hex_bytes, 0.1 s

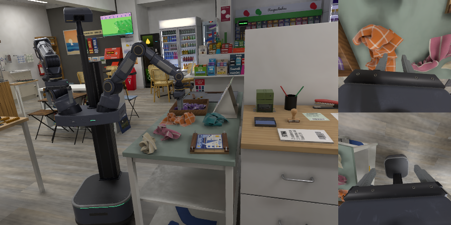R -627 270 1275, 0 100 0, -100 0 2, 110. L 47 444 1598, 0 100 0, -36 0 -93, 40. Base. Camera 576, -2 28 96, 100 8 0

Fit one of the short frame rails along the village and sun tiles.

805808802800800800000800800800800800800A3367F85E7DE
